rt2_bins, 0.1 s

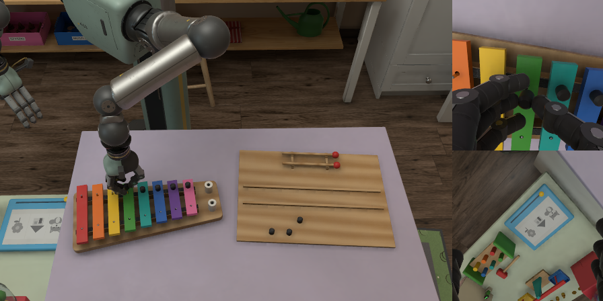R 484 40 204, 0 0 -100, 0 100 0, 126, tips 0 -75 145, 23 74 147, 0 74 147, -23 74 147. L 434 426 101, 2 -2 -100, -76 64 -3, 11, tips 0 13 144, 23 -8 145, 0 -16 147, -23 -8 144. Base. Camera 845 1113 1210, -49 -38 -79, -63 78 1

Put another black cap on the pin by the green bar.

0 128 128 128 128 128 128 0 128 128 128 128 128 128 128 128 128 128 128 128 128 128 128 128 128 128 255 128 128 128 128 128 128 128 128 128 128 128 128 128 128 128
